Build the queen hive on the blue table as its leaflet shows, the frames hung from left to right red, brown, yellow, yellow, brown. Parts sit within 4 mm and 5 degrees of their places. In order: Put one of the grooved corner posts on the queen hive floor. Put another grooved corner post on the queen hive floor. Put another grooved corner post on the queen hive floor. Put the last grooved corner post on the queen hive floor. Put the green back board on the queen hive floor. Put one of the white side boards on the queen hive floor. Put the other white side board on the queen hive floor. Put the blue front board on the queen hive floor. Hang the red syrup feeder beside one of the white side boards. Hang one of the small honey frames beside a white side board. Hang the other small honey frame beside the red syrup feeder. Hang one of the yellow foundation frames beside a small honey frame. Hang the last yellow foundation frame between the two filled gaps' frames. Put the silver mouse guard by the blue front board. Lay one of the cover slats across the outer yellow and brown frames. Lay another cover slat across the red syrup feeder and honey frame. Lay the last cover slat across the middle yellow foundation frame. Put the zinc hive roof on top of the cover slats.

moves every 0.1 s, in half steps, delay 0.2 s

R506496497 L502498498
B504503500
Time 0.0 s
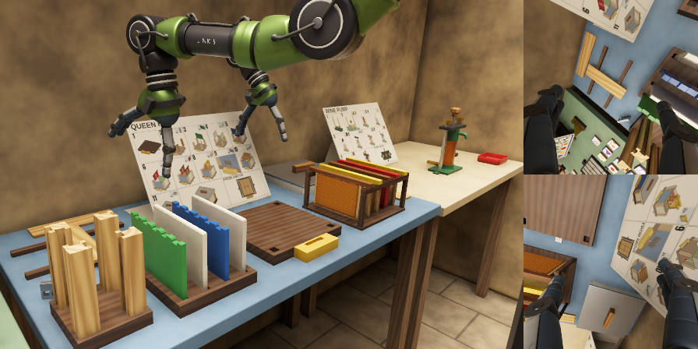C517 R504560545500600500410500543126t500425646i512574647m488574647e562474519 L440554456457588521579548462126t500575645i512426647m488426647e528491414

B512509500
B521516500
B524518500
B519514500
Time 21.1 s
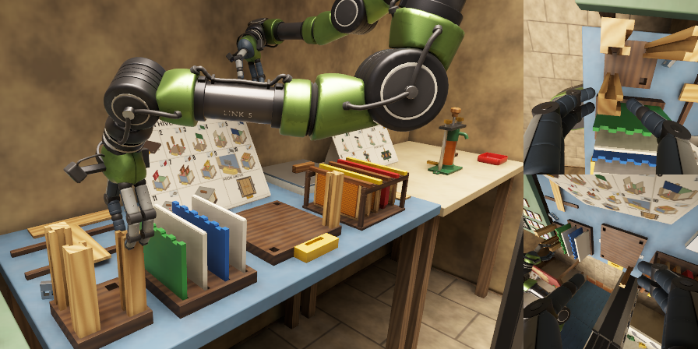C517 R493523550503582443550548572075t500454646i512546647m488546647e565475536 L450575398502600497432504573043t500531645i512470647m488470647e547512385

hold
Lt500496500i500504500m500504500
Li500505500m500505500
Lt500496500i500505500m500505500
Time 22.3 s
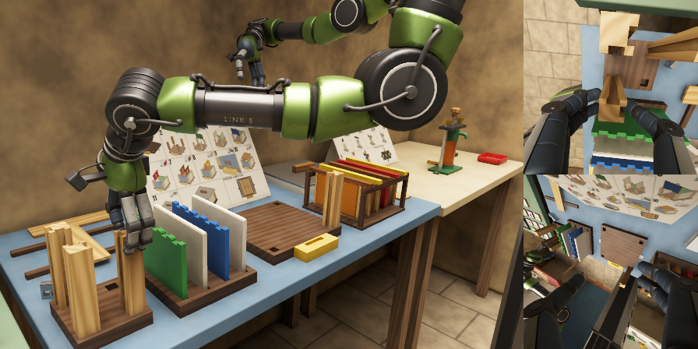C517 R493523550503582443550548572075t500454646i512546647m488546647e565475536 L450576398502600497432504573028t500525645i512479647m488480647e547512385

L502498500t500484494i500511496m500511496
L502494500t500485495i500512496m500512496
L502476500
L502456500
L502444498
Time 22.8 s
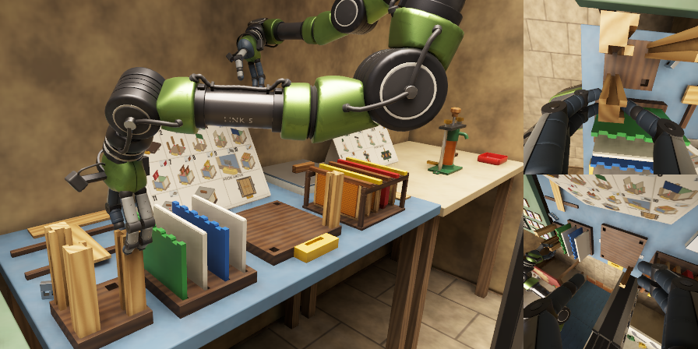C517 R493523550503582443550548572075t500454646i512546647m488546647e565475536 L450576398502600497432504573024t500521644i512480646m488480646e547512385

L502444498
L502460498
hold
hold
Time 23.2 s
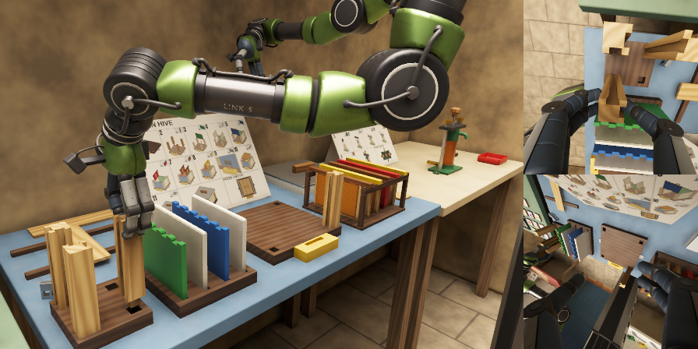C517 R493523550503582443550548572075t500454646i512546647m488546647e565475536 L450568398502600497432504573024t500521644i512480646m488480646e548512385

hold
hold
L506476505500508500500
L511452511500516502500
L518418522500526502500
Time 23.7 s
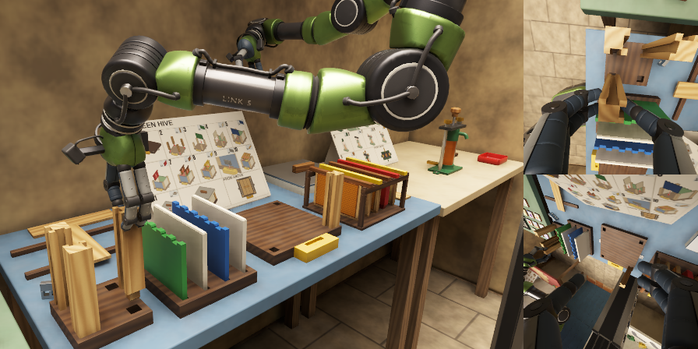C517 R493523550503582443550548572075t500454646i512546647m488546647e565475536 L450566398502600497432504573024t500521644i512480646m488480646e548512385

L527394531500534504500
L536380540500542502500
L546382547500546502500
L555398553498548502500
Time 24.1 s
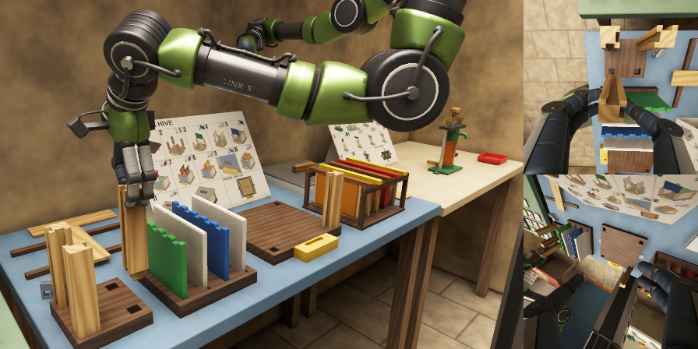C517 R493523550503582443550548572075t500454646i512546647m488546647e565475536 L453553402500600497444503583024t500521644i512480646m488480646e548512385

L564418562500548500500
L572444569500550500500
L577464574500550498500
L581480576500550498500
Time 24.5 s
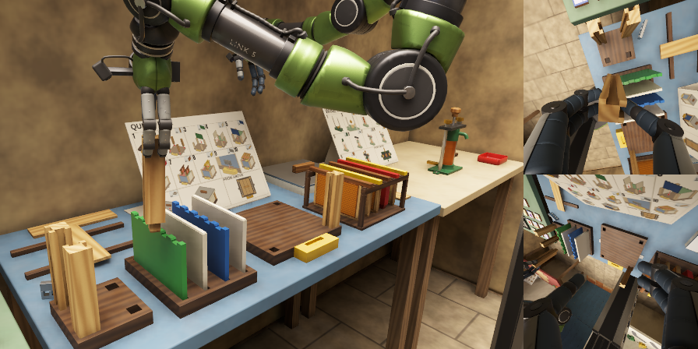C517 R493523550503582443550548572075t500454646i512546647m488546647e565475536 L462536411498600496468503595024t500521644i512480646m488480646e549512387

L583490576500550496500
L585498576502550496500
L585504574502550498500
L587510575502548498500
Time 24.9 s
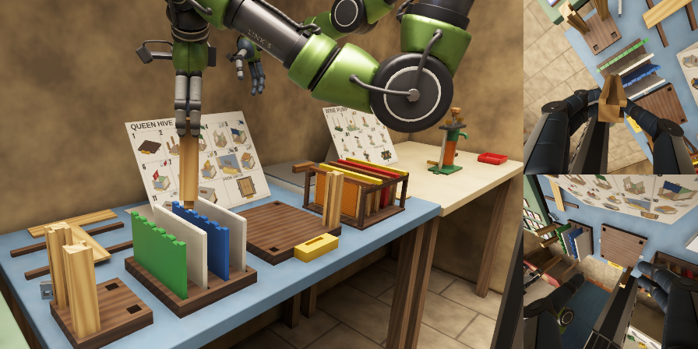C517 R493523550503582443550548572075t500454646i512546647m488546647e565475536 L475533424497600496497503600024t500521644i512480646m488480646e554513390

L585514574500548498500
L584524572500548498500
L580534568500550498500
L578554564500550498500
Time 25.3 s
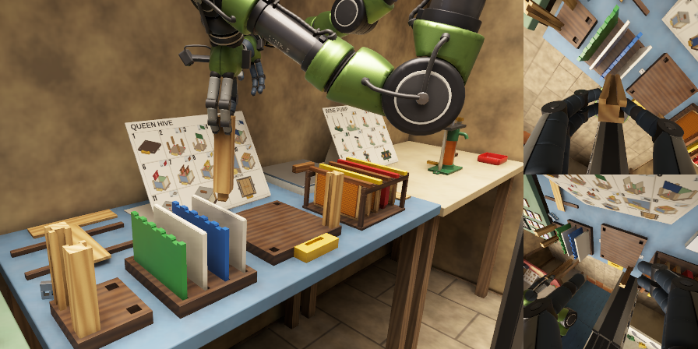C517 R493523550503582443550548572075t500454646i512546647m488546647e565475536 L489535436497600497525503597024t500521644i512480646m488480646e560514391

L575570557500550498500
L569586553500548498500
L564594548500548498500
L554594541500544498500
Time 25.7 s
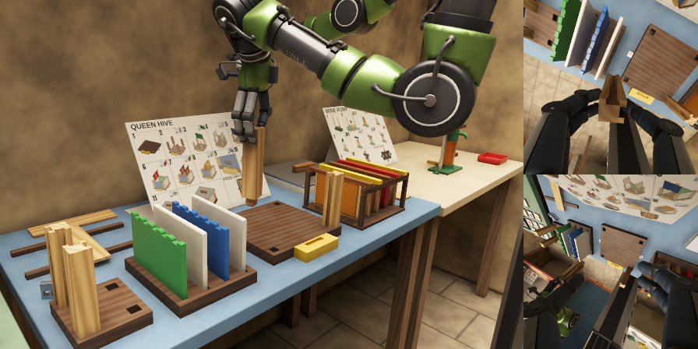C517 R493523550503582443550548572075t500454646i512546647m488546647e565475536 L502544447497600498552504586024t500521644i512480646m488480646e565515390

L545588532500538500500
L532576519500526500500
L519560510
L508538501500506500500
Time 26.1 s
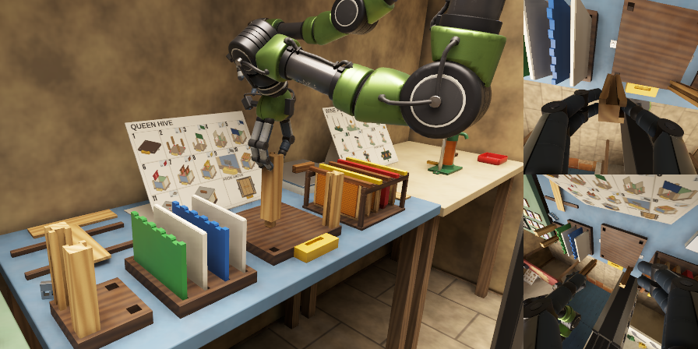C517 R493524550503582443550548572075t500454646i512546647m488546647e565475536 L511560454497600498571504570024t500521644i512480646m488480646e567515390

hold
L502504498
hold
hold
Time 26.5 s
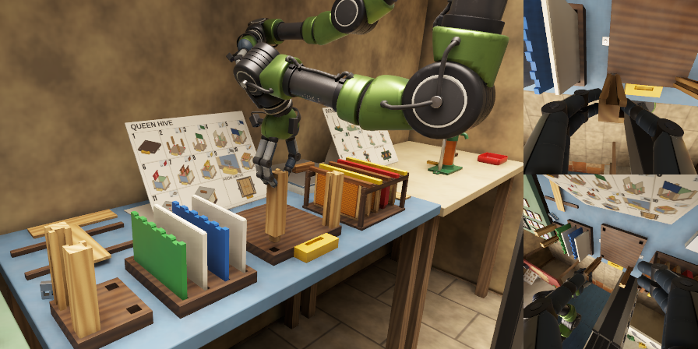C517 R493523550503582443550548572075t500454646i512546647m488546647e565475536 L512566455497600497574504567024t500521644i512480646m488480646e568515390

L500502498502500500500
L500508498
L500518496
L502528498
L502534498
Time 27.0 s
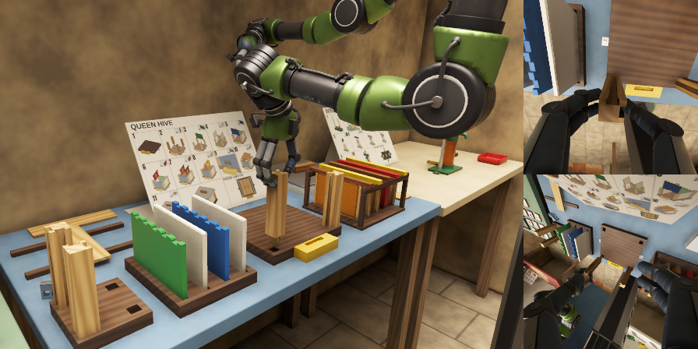C517 R494524550503582443550548572075t500454646i512546647m488546647e565475536 L512568455497600498574503567024t500521644i512480646m488480646e568515390

L502536498
L500536498
L502532496
L500522498
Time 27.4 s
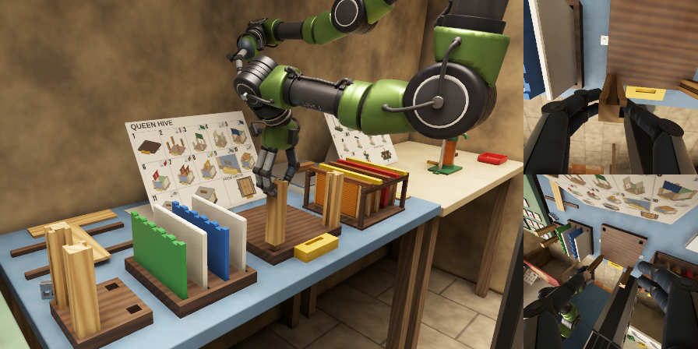C517 R493523550503582443550548572075t500454646i512546647m488546647e565475536 L512574455497600498574503567024t500521644i512480646m488480646e568515390

hold
hold
L502502498
hold
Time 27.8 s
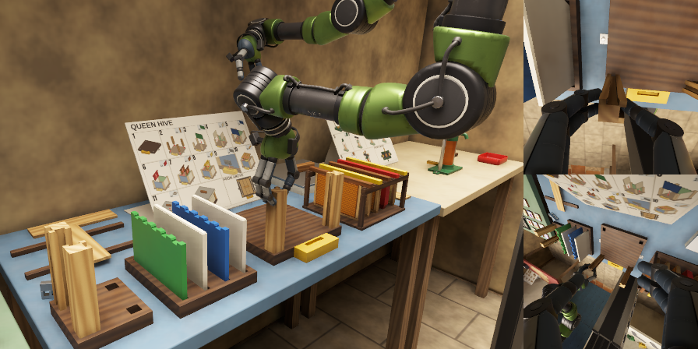C517 R494523550503582443550548572075t500454646i512546647m488546647e565475536 L512576455497600498574503567024t500521644i512480646m488480646e568515390

hold
Lt500488496i500510497m500510497
Lt500497499i500502499m500502499
Lt500506501i500493500m500493500
Lt500510501i500490500m500490500
Lt500511501i500490500m500489500
Lt500507501m500494501
Lt500502500i500498500m500498500
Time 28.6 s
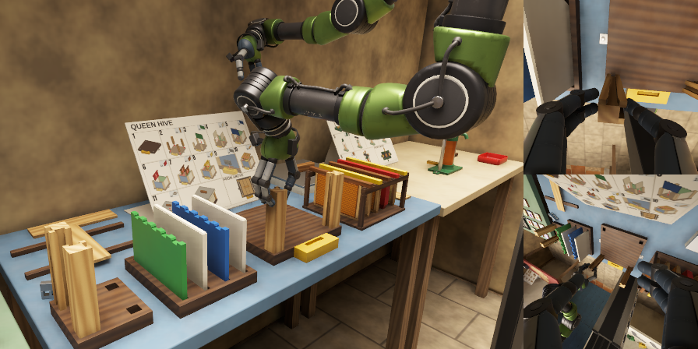C517 R493524550503582443550548572075t500454646i512546647m488546647e565475536 L512577455497600498574503567040t500529645i512472646m488472646e568515390

hold
L502488498t500499500
L500468498
L496444496502502502500
L491424491502504504500
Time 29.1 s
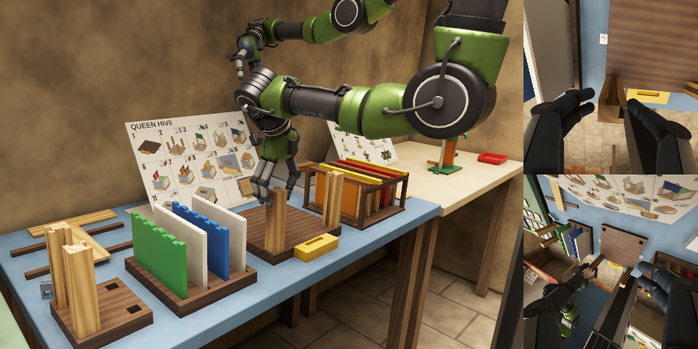C517 R494523550503582443550548572075t500454646i512546647m488546647e565475536 L512576455497600498574503567044t500531645i512470646m488470646e568515390

L479424484499512508500
L464440473499520514500
L445464461496528520500
L432486451496534524500
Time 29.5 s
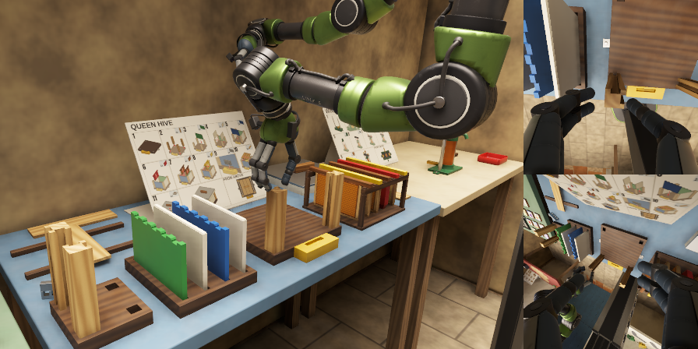C517 R494523550503582443550548572075t500454646i512546647m488546647e565475536 L510565454494600499576505564044t500531645i512470646m488470646e567515390

L423502444496538526500
L419514440495538528500
L415520438495538528500
L412522435493538527500
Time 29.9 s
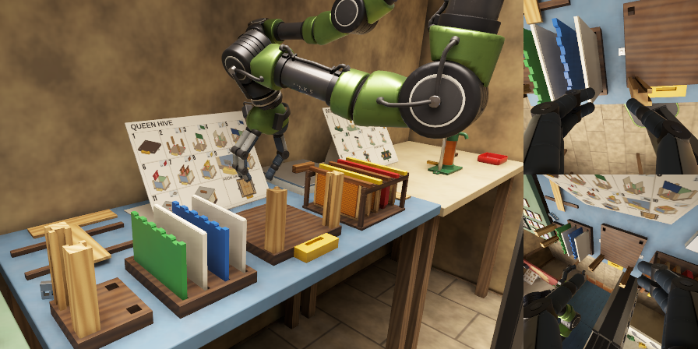C517 R493524550503582443550548572075t500454646i512546647m488546647e565475536 L498562446481598500586517548044t500531645i512470646m488470646e565515390

L410520433492540525500
L410518429492542523500
L410514427490542519500
L409510425488542517500
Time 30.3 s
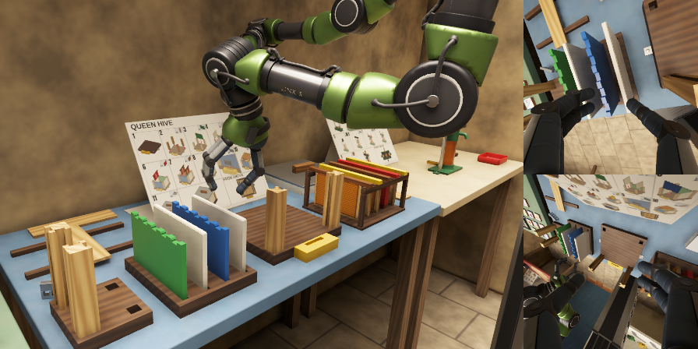C517 R494523550503582443550548572075t500454646i512546647m488546647e565475536 L483566436466594503591532527044t500531645i512470646m488470646e562515390

L409504423489542515500
L411500421487544511500
L411496421487544509500
L411492421485546505500
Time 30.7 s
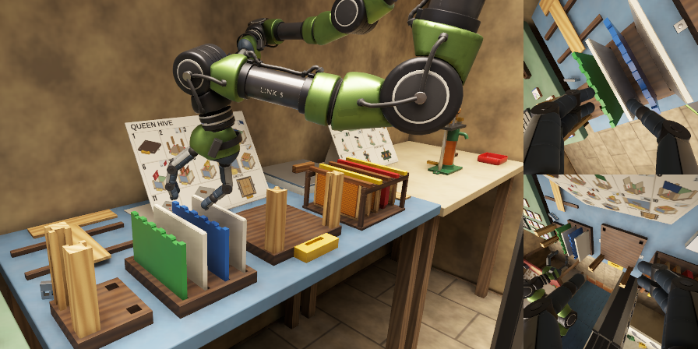C517 R493523550503582443550548572075t500454646i512546647m488546647e565475536 L465568422458591507591542499044t500531645i512470646m488470646e555513391

L413490421484544500500
L415486422484544498500
L419480422482544494500
L425476423483542492500
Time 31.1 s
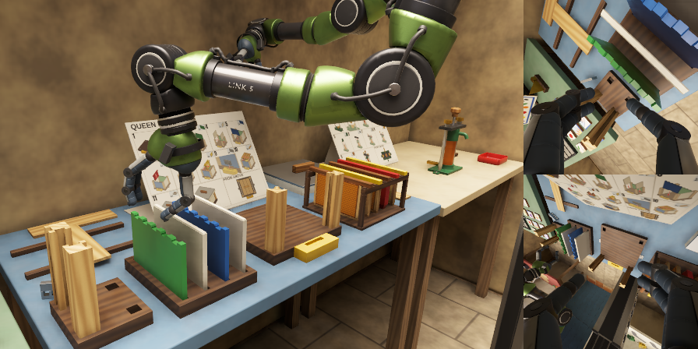C517 R493523550503582443550548572075t500454646i512546647m488546647e565475536 L450567409459591511587542473044t500531645i512470646m488470646e542510391

L431472423483542488500
L439472426484540482500
L448476429484538478500
L462484434482534474500
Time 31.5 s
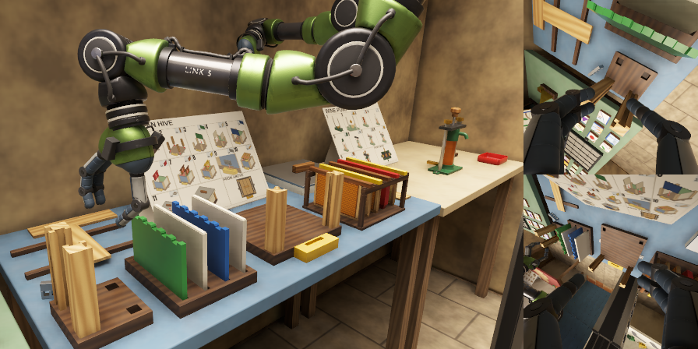C517 R493523550503582443550548572075t500454646i512546647m488546647e565475536 L439563398466593511580535451044t500531645i512470646m488470646e528503390

L479496444483530470500
L498510456485526468500
L513518469487520471500
L520520480490514475500
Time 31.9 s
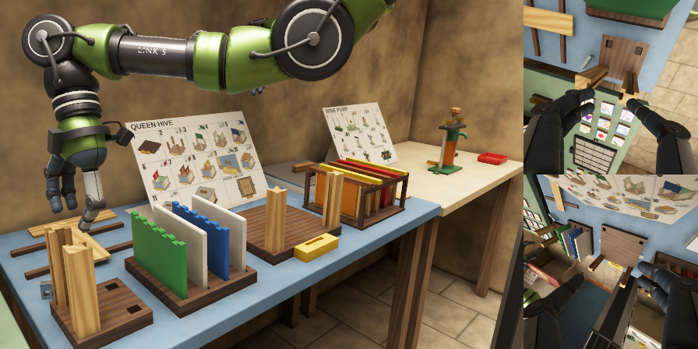C517 R493523550503582443550548572075t500454646i512546647m488546647e565475536 L433562388483598507573517433044t500531645i512470646m488470646e514494389

L517512488494508483500
L513506493
hold
hold
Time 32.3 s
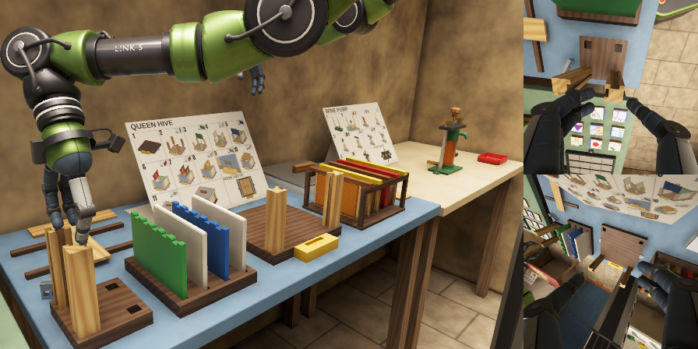C517 R493523550503582443550548572075t500454646i512546647m488546647e565475536 L435565384497600503568504427044t500531645i512470646m488470646e509489389

hold
hold
L502512500
L504526500
L504540500
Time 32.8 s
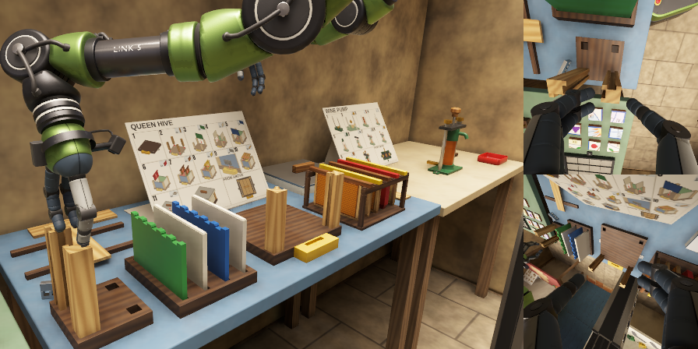C517 R493523550503582443550548572075t500454646i512546647m488546647e565475536 L436565384498600503568503427044t500531645i512470646m488470646e509489389

L502548500498502500500
L502544500
L504536500
L504522498500500502500
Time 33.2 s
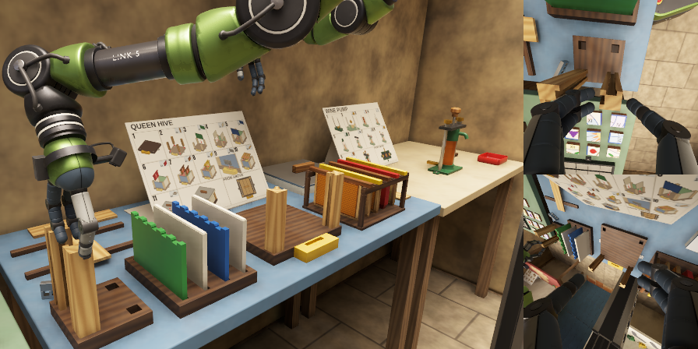C517 R493523550503582443550548572075t500454646i512546647m488546647e565475536 L435572384498600502568503427044t500531645i512470646m488470646e505485390

hold
hold
Lt500496500i500504500m500504500
Lt500495500
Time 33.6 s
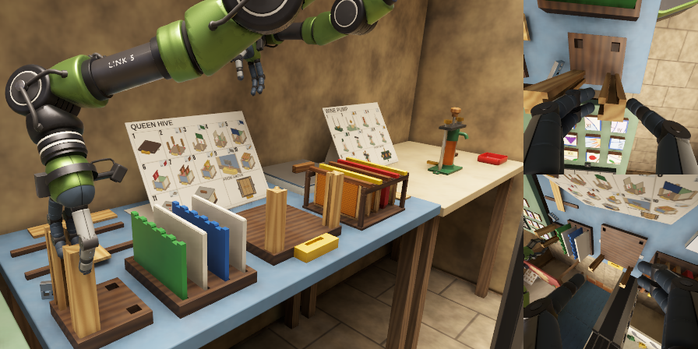C517 R493524550503582443550548572075t500454646i512546647m488546647e565475536 L435576384498600502568503427044t500531645i512470646m488470646e503483390

Lt500495500i500504500m500504500
Lt500495500i500504500m500504500
Lt500495500i500504500m500504500
Lt500495500i500504500m500504500
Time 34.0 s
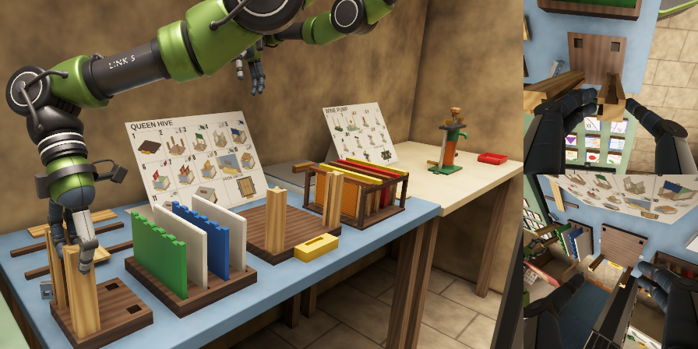C517 R493523550503582443550548572075t500454646i512546647m488546647e565475536 L435576384498600502568503427036t500526645i512474646m488474646e503483390

Lt500495500i500504500m500504500
Lt500499500i500500501m500500501
Lt500494498i500504499m500504499
Lt500488495i500509497m500509497
L506494501t500484494i500513496m500513496
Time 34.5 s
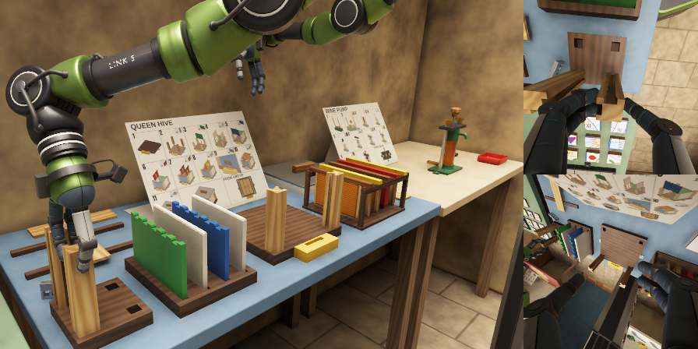C517 R493523550503582443550548572075t500454646i512546647m488546647e565475536 L435576384498600502568503427030t500523646i512476647m488476647e503483390

L504476500
L506454501i500513496m500513496
L506442499
L506442499
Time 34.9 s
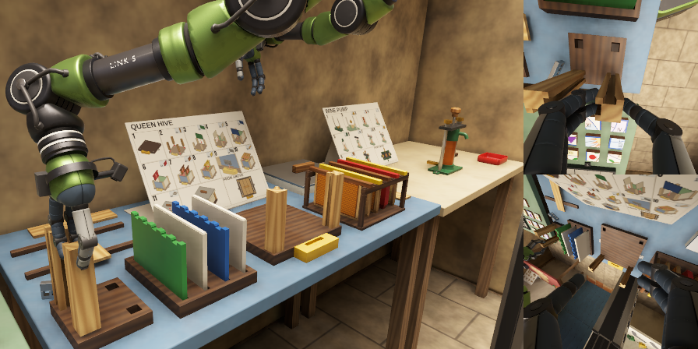C517 R493524550503582443550548572075t500454646i512546647m488546647e565475536 L435574384498600502568503427027t500521645i512477646m488477646e506486390

L504458498
hold
hold
hold
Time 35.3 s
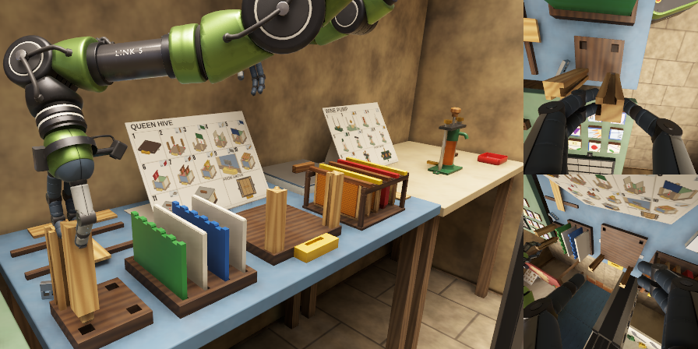C517 R493523550503582443550548572075t500454646i512546647m488546647e565475536 L436566384498600502568503427027t500521645i512477646m488477646e509489389

hold
hold
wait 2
L504496498
hold
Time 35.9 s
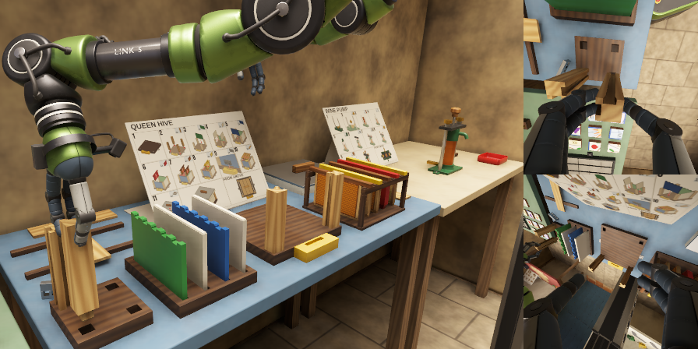C517 R493523550503582443550548572075t500454646i512546647m488546647e565475536 L436566384498600502568503427027t500521645i512477646m488477646e509489389

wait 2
L505492507500508502500
L509484515500516504500
L514474525499528508500
L519464534499536510500
L526454545499544512500
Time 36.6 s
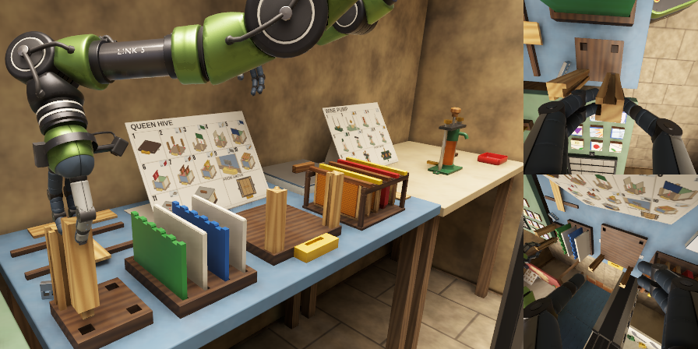C517 R493523550503582443550548572075t500454646i512546647m488546647e565475536 L436565385497600502564504423027t500521645i512477646m488477646e513493390

L529448551499548510500
L531444559499548510500
L528440565497548508500
L527438575497548506500
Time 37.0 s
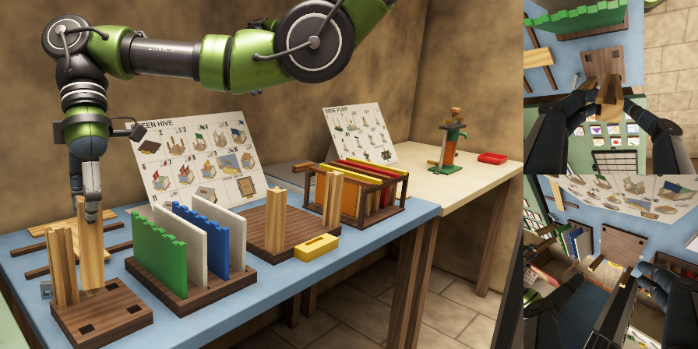C517 R493523550503582443550548572075t500454646i512546647m488546647e565475536 L440558393491600503542507410027t500521645i512477646m488477646e524501393

L526436583495550506500
L526438591496550504500
L527440599496550502500
L530444607496548502500
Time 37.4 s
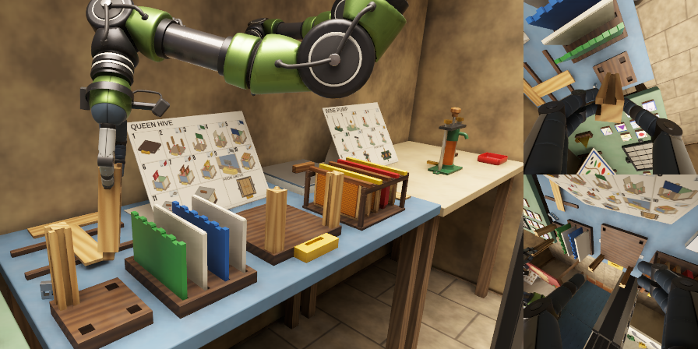C517 R493523550503582443550548572075t500454646i512546647m488546647e565475536 L444547405488599504515506401027t500521645i512477646m488477646e531504398

L533450618496548500500
L538460626496546498500
L544470631496544496500
L548478633496542496500
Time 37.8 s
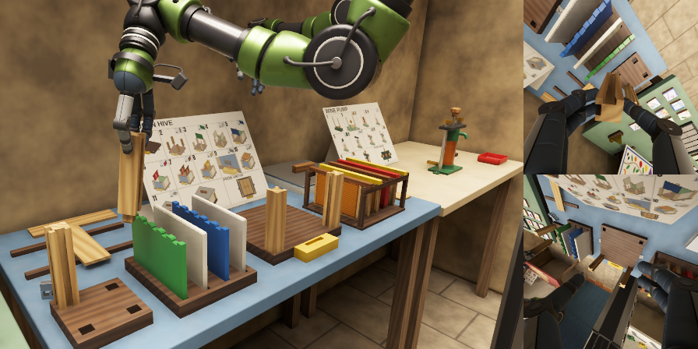C517 R493523550503582443550548572075t500454646i512546647m488546647e565475536 L449539424489599504487503401027t500521645i512477646m488477646e534504404

L552486631498540496500
L556492632499538494500
L558498630499536494500
L558510628499536494500
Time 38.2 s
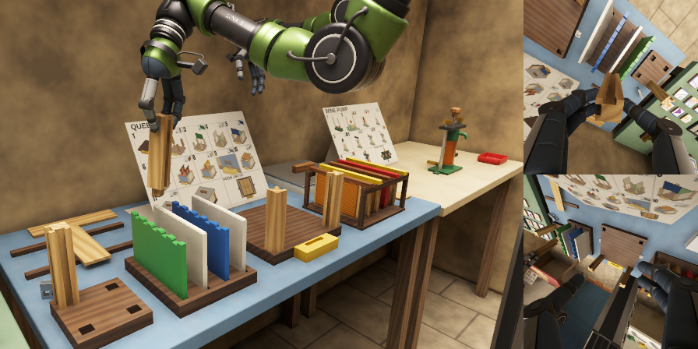C517 R493524550503582443550548572075t500454646i512546647m488546647e565475536 L457535446493600504463501407027t500521645i512477646m488477646e536502413

L559524624499534494500
L555546618499532494500
L554566608501530494500
L549586599501528494500
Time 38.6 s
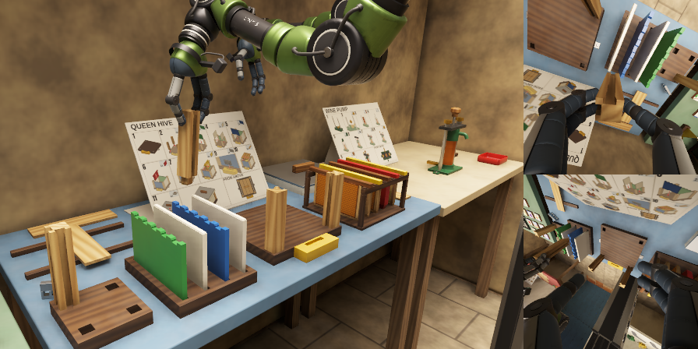C517 R493524550503582443550548572075t500454646i512546647m488546647e565475536 L466538468497600504445501416027t500521645i512477646m488477646e538500422

L544596591501528494500
L541598576501524494500
L537592560502520496500
L527578537502514498500
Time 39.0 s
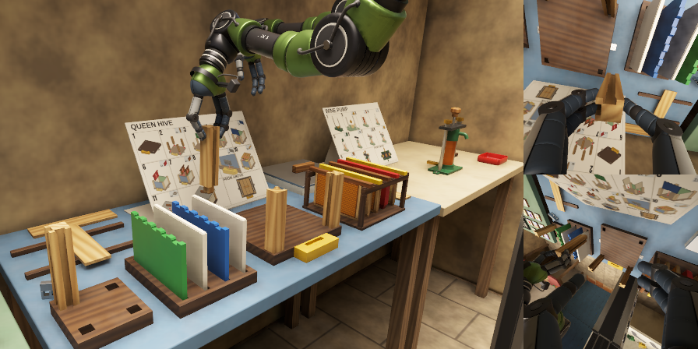C517 R493524550503582443550548572075t500454646i512546647m488546647e565475536 L474552485501600503432503427027t500521645i512477646m488477646e539496429

L514560517
L508538505t500487496i500513496m500514496
hold
hold
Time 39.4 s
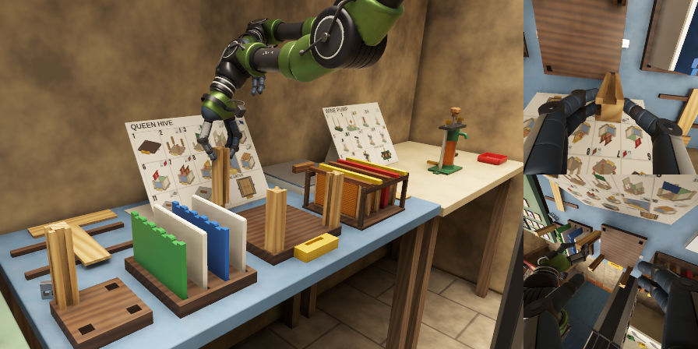C517 R493524550503582443550548572075t500454646i512546647m488546647e565475536 L478565492503600503427504432027t500521645i512477646m488477646e540494433

hold
hold
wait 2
L498496496
hold
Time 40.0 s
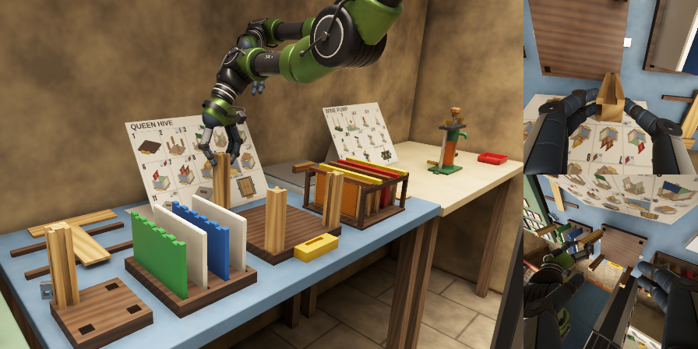C517 R493524550503582443550548572075t500454646i512546647m488546647e565475536 L478567492503600503427504432027t500521645i512478646m488478646e540494433

hold
L500498496
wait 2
L502502496
L502508496
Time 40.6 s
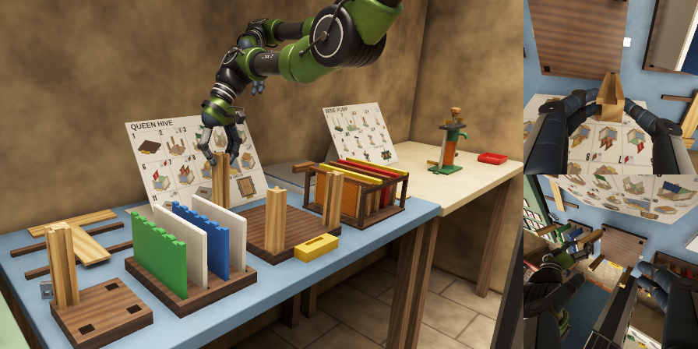C517 R493524550503582443550548572075t500454646i512546647m488546647e565475536 L478567492503600503427504432027t500521645i512478646m488478646e540494433

L502518496
L502526496
L502532496
L502534496
